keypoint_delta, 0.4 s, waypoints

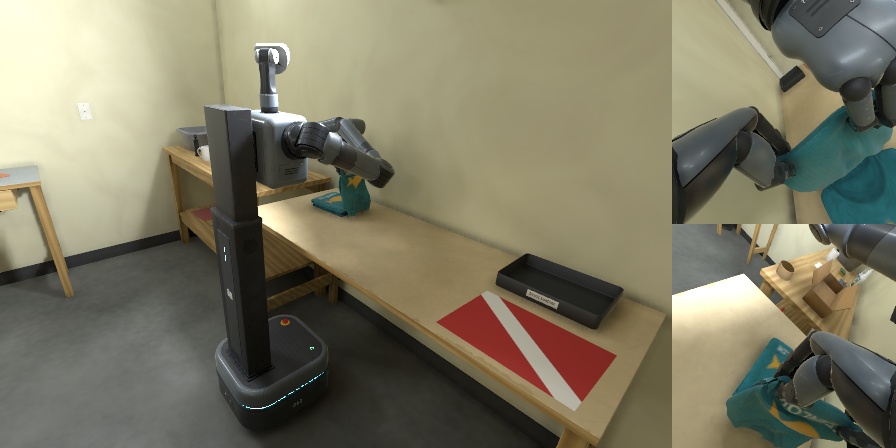R 36 430 1628, 16 98 -14, -72 21 66, 2, tips 12 35 124, 24 52 125, 6 55 127, -13 50 122. L 133 427 1722, 15 98 -13, -72 20 66, 3, tips 16 -29 123, 24 -49 124, 6 -49 126, -13 -47 121. Base. Camera 1448, 1 40 92, 100 -2 0

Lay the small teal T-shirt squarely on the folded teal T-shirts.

R395608597529483473537487466t509538481i498480490m500483491r500499498 L395608598537488464528483471t505465484i498521489m500513493r499500500 B500500500
